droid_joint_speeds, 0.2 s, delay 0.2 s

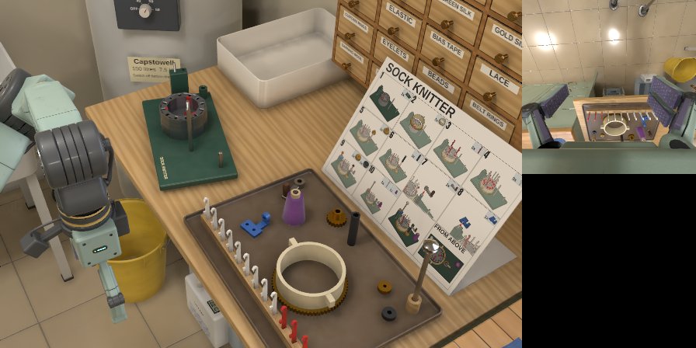R joints -32 120 54 107 48 110 87, 504 -197 278, 0 0 -100, 0 100 0, 120. Torso joints 557. Base. Camera 425 -792 1016, 35 64 -68, 88 -47 2

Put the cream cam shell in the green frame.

[0.00, 0.00, 0.00, 0.00, 0.00, 0.00, 0.00, 0.00, 0.000, 0.242, 0.020, 0.00]
